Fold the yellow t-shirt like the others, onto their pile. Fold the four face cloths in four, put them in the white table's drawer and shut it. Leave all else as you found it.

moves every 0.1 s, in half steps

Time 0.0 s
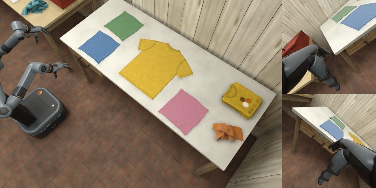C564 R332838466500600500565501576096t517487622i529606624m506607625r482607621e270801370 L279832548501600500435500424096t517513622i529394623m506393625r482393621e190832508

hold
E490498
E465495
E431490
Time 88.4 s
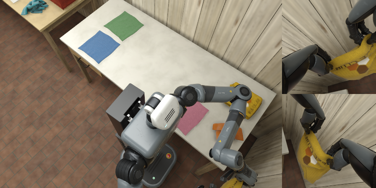C564 R594780241508600500599492489002t514543620i525561625m506562625r487556621e491770209 L614780269507600495413509548001t519458622i525440625m506441625r487448621e619749369

B511500546
B513500553
R499500503 L499500503 B514501559
B515501564
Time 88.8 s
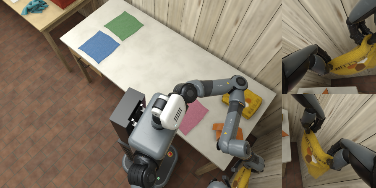C564 R612781254507600501600493504002t515543620i525561625m506562625r487556621e514770207 L627780285507600497406508534001t519458622i525440625m506441625r487448621e616749385

R501500502 B516501570
B518501575
B518501579
B519501582
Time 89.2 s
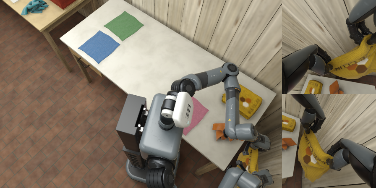C564 R632781277507600502597493525002t515543620i525561625m506562625r487556621e547770210 L640781310508600499401508513001t518458622i525440625m506441625r487448621e608749405

R500498502 L499498504 B520502584
B520502585
R500500502 B519502583
B519502581
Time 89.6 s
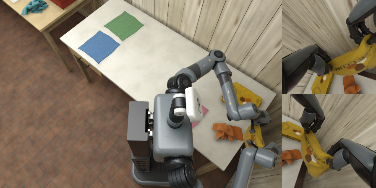C564 R649781308506600504587493548002t516543620i525561625m506562625r487555621e583770222 L648781343508600501401508488001t517458622i525440625m506440625r487448621e593749427

B519502579
Lt505469483 B518502576
L500500500 B517501571
B516501566
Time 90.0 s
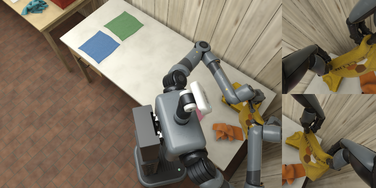C564 R657781340505600505574493567002t516543620i525561625m506562625r487555621e613770241 L648781373507600502407508465001t517458622i525440625m506440626r487448621e575749442

B515501561
L499498498 B513501555
R499498497 B511501547
B509501540
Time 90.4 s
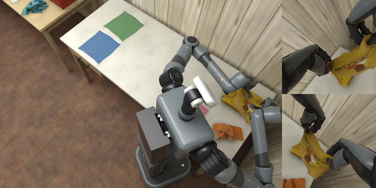C564 R658781364504600506562493578002t516543620i525561625m506562625r487555621e631770258 L644781395507600503414508450001t516458622i525440625m506440626r487448621e561749451

B508501532
R500500496 L499500497 B506501523
B503501514
R500500496 L502500496
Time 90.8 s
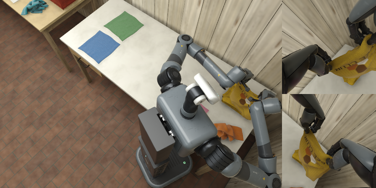C564 R658781374504600506556493583002t517543620i525561625m506562625r487555621e638770267 L641781404507600504418508444001t516458622i525440625m506440626r487448621e554749454

hold
hold
Rt505528485
L499500502
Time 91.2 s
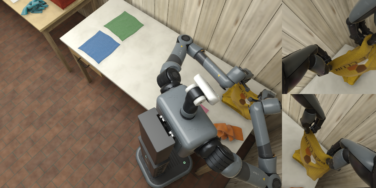C564 R658781373504600506555493583002t517543620i525561625m506562625r487555621e638770267 L641781404507600504418508444001t516458622i525440625m506440626r487448621e554749453

hold
Rr500499500
hold
hold
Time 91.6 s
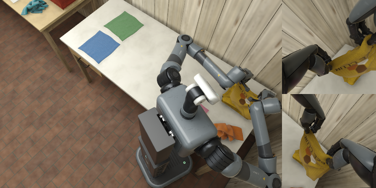C564 R658781374504600506555493583002t517543620i525561625m506562625r487555621e638770267 L641781404507600504418508444001t516458622i525440625m506440626r487448621e554749453

hold
B500500500
hold
hold
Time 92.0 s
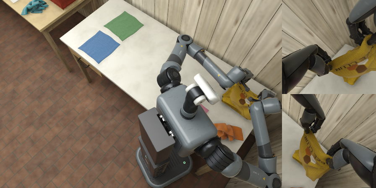C564 R658781374504600506555493583002t517543620i525561625m506562625r487555621e638770267 L641781404507600504418508444001t516458622i525440625m506440626r487448621e554749453

hold
R495500506500504500500 L500500509500504500500
R488500514500508500500 L499500520500508500500
R484500521500512500500 L499500529500512500500
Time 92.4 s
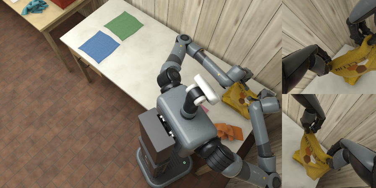C564 R657781375504600506558493581002t517543620i525561625m506562625r487555621e639771269 L641781406507600504416508446001t516458622i525440625m506440626r487448621e552749454

R483498525500514500500 L498498530500514500500
R482498527500514500500 L499498533500514500500
R480500526500514500500 L499500533500514500500
R478500529500516500500 L499500536500516500500
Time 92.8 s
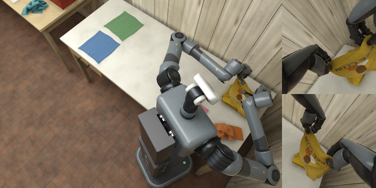C564 R653781381504600506566493575002t516543620i525561625m506562625r487555621e640772276 L641781413507600503411508455001t516458622i525440625m506440626r487448621e544747457

R477498531500518500500 L500498538500518500500
R475498535500520500500 L501498541498520499500
R473500538500520500500 L500500543498520499500
R473500540500520500500 L500500543501520498500
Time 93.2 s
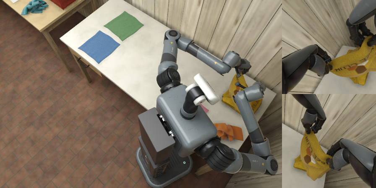C564 R648781388505600505576493564002t516543620i525561625m506562625r487555621e641772288 L641781421507600502405508469001t516458622i525440625m506440626r487448621e535744459

R472500542498520499500 L502500544501520498500
R469500542498520499500 L503500547500522500500
R469500542500522500500 L503500547499522502500
R471500543500522500500 L502498544500522500500
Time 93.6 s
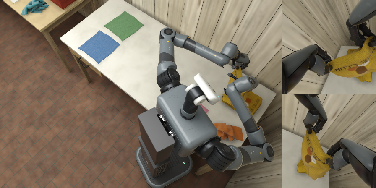C564 R641781397506600504586492551002t516543620i525561625m506562625r487555621e640772302 L642781431507600501401507484001t517458622i525440625m506440626r487448621e529740460

R472500544500522500500 L504498540500522500500
R473500543500522500500 L507498538500522500500e493484501
R475500539500522500500 L510498532499522497500e497486501
R475500539500522500500e481484558 L509498530501522498500
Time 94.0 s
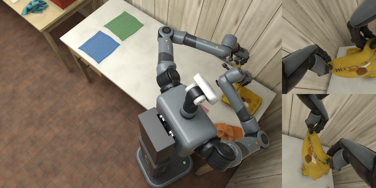C564 R636781406507600503593492536002t515543620i525561625m506562625r487555621e636770316 L644781439508600499400508501001t517458622i525440625m506440626r487448621e527737460

R476498537499522502500e488474554 L509498527500522500500
R479498536499520502500e496458547 L509498525500522500500
R482498536502520501500e503442542 L510496523500520500500
R484496530502520501500e504438536 L510498519500520500500
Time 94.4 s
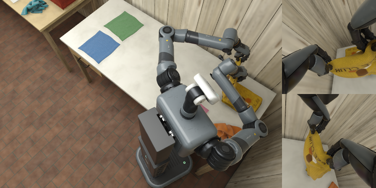C564 R631781414507600502598493521002t515543620i525561625m506562625r487555621e635762327 L646780445508600498402508517001t517458622i525440625m506440626r487448621e529737460

R486496527500518500500e499444533 L511498514500518500500
R488496523500516500500e495450531 L510496512500518500500
R490498520500516500500e493458526 L511496510500516500500
R493496517500514500500e491464527 L512498506500514500500
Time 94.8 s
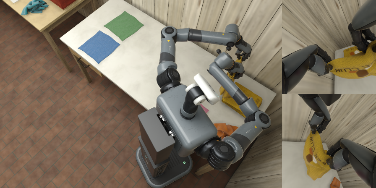C564 R629780419507600501599493509002t515543620i525561625m506562625r487555621e634751334 L648780448507600497404508528001t517458622i525440625m506440626r487448621e532738459

R494496515500512500500e489474521 L512498502500514500500
R496496512500512500500e489480517 L509498500500512500500
R498496508500510500500e492478516 L510496498500510500500
R498498504500506500500
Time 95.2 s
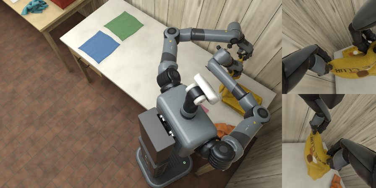C564 R628780422508600500600492499002t514543620i525561625m506562625r487555621e632746338 L650780448507600496408508538001t517458622i525440625m506440626r487448621e536740459

L503498499500502500500
R500498500 L500498500
hold
hold
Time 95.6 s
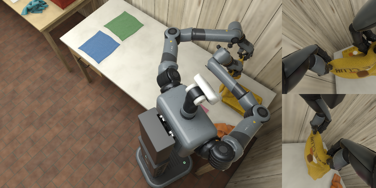C564 R628779423508600500600492498002t514543620i525561625m506562625r487555621e631745338 L651779448507600496408508539001t517458622i525440625m506440626r487448621e537740459

hold
hold
hold
R499510497e501508498 L500508500e500506500
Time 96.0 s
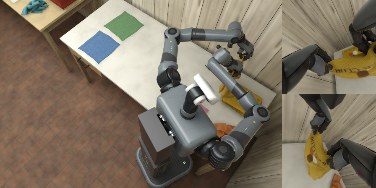C564 R628779423508600500600492498002t514543620i525561625m506562625r487555621e631745338 L651779448507600496408508539001t517458622i525440625m506440626r487448621e537740459

R499524497e501524498 L500524500e500522500
R500538500e500538500 L500540500e500536500
R502542501e500544500 L500544500e500544500
R500536500e500538500 L500534500e500538500
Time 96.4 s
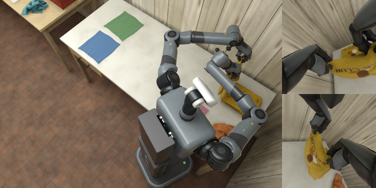C564 R628787422508600500600492498002t514543620i525561625m506562625r487555621e631752338 L651787448507600496408508539001t517458622i525440625m506440626r487448621e537747459

R498520499e500522500 L499520497e500522500
R498504499 L499504497
hold
hold
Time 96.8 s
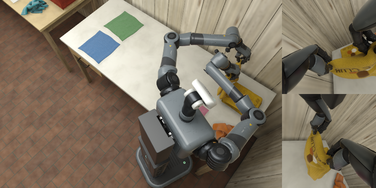C564 R628789423508600500600492498002t514543620i525561625m506562625r487555621e631755338 L651789448507600496408508539001t517458622i525440625m506440626r487448621e537749459

hold
hold
hold
hold
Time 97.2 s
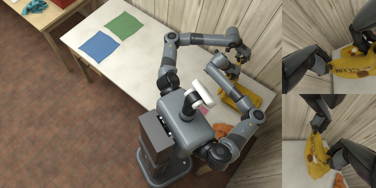C564 R628789423508600500600492498002t514543620i525561625m506562625r487555621e631755338 L651789448507600496408508539001t517458622i525440625m506440626r487448621e537749459

hold
hold
hold
R496506503 L496504503
R493512505e498490504 L492508507
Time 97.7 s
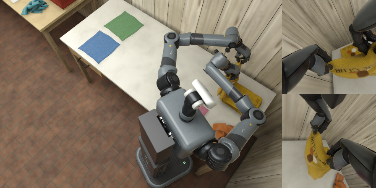C564 R628790423507600500600493498002t514543620i525561625m506562625r487555621e631755339 L650790448507600496408508539001t517458622i525440625m506440626r487448621e536749459

R489516508e496486507 L489510508
R489516508502500501500e497490505 L491512509
R490518506e497492505 L492514507
R494520503e498492504 L495516504
